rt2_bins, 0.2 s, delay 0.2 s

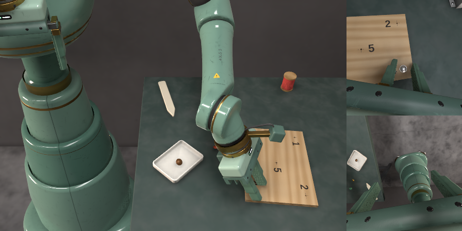R 282 47 287, 0 0 -100, 0 -100 0, 110. L 430 464 24, 28 42 -86, 83 -56 0, 31. Camera 824 217 671, -70 11 -71, 16 99 0

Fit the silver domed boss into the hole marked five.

0 128 128 128 128 128 128 0 128 128 128 128 128 128 211
